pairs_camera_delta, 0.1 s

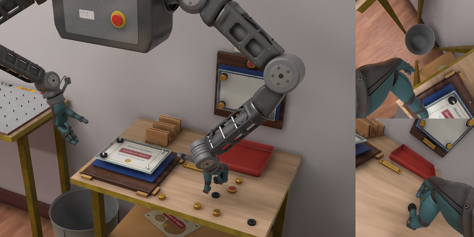R 120 236 1662, -1 88 47, 56 -38 74, 22, tips 17 21 106, 17 73 108, 6 43 74, -10 40 66. L -373 49 1864, 78 62 -8, 47 -66 -59, 96, tips 15 12 123, 24 -106 124, 6 -106 125, -10 -41 66. Base. Camera 1025, 1 -88 -47

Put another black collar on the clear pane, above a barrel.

R: position x=+17 y=+10 z=-3 rotation rx=+0.0 ry=+1.3 rz=+0.7 grip=+1 thumb thumb_x=+0 thumb_y=+0 thumb_z=+0 index index_x=+0 index_y=-1 index_z=+0 middle middle_x=+0 middle_y=+0 middle_z=-1 ring ring_x=+0 ring_y=+0 ring_z=+0 | L: position x=+0 y=+0 z=+0 thumb thumb_x=+0 thumb_y=+0 thumb_z=+0 index index_x=+0 index_y=+0 index_z=+1 middle middle_x=+0 middle_y=+0 middle_z=+0 ring ring_x=+0 ring_y=+0 ring_z=+0 | base forward=+0 left=+0 turn_left=+0.0
